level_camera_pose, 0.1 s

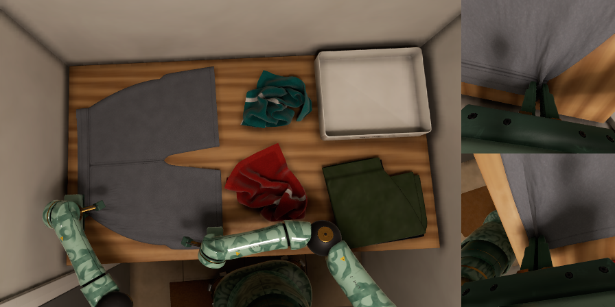R -47 1210 -121, -1 100 0, -4 0 100, 3. L -481 1209 -24, -11 99 1, 6 2 -100, 9. Base. Camera 2025, 0 99 14, 100 0 0
R488802220499600500496500600003 L380802244489599501506502400009 B500500500

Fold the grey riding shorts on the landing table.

R488801220499600500496500600004 L380802243489599501506501400004
